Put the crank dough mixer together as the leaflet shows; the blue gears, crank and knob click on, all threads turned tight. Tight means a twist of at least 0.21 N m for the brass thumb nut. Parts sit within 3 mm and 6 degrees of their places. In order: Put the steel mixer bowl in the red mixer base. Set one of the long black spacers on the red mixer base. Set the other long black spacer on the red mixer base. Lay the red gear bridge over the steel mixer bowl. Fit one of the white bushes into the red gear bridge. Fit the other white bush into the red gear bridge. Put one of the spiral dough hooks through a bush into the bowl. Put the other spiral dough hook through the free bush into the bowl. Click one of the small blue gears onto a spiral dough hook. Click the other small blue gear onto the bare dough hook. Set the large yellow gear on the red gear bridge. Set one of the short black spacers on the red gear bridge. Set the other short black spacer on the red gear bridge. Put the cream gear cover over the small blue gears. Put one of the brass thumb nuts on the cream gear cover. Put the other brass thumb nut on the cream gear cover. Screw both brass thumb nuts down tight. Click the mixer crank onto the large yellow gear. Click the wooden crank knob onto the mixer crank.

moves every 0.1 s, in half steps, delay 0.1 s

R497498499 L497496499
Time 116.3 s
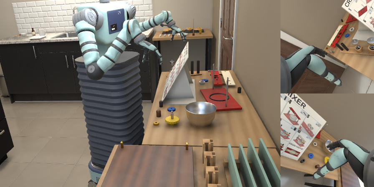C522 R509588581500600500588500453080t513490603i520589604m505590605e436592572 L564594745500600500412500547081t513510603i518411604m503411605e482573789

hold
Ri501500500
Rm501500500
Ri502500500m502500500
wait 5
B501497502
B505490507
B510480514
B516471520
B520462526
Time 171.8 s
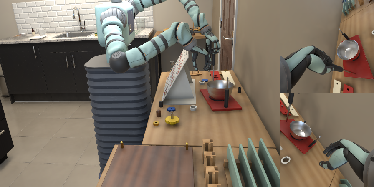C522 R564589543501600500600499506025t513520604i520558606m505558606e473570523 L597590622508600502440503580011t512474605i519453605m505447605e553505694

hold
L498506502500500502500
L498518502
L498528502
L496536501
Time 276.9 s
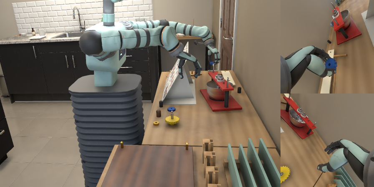C522 R545588517500600500600500507046t512510605i520568606m505569605e453542489 L610618670500600500448500586030t513483604i520441605m505440605e535560717

L530420452500480498500
L516430432500482498500e518454452
L500452417500482500500
L486472407502482500500
L475490403500482498500
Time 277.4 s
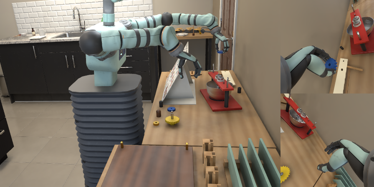C522 R545588517500600500600500507046t512510605i520568606m505569605e453541489 L619597654499600500432500574030t513484604i520442605m505441605e540549705

L470498402500482498500
L469502402500482500500e508470444
L467502404500482500500
L467502404500482500500
L469502402498482500500
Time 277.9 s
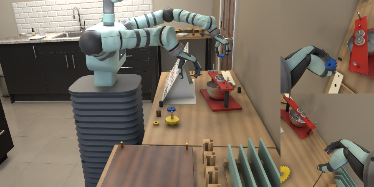C522 R545588517500600500600500507046t512510605i520568606m505569605e453542489 L612597626500600501421499561030t513484604i520442605m505441605e542540692

L469502404498482500500
L467502406500480498500
L468500408500482498500e492490408
L470500412498484500500e486496409
L475504427498486500500e488510423
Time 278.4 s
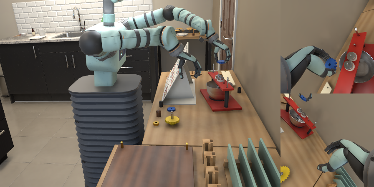C522 R545588517500600500600500507046t512510605i520568606m505569605e453542489 L603598599500600500411500546030t513484604i520442605m505441605e542536669

L480508447500488498500
L487516470
L494516491
L498510500
hold
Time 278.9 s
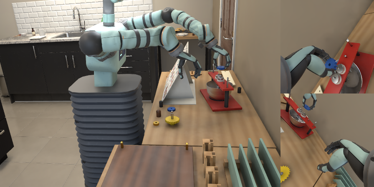C522 R545588517500600500600500507046t512510605i520568606m505569605e453542489 L600602586500600500408500539030t513484604i520442605m505441605e539539656

hold
hold
hold
hold
L497496507
hold
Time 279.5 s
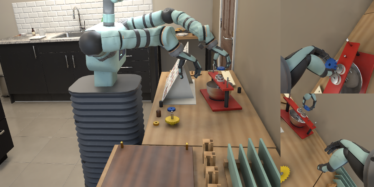C522 R545588517500600500600500507046t512510605i520568606m505569605e453542489 L600602585500600500408500539030t513484604i520442605m505441605e539539656

hold
hold
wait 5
L496508503
L496518501
L496520501
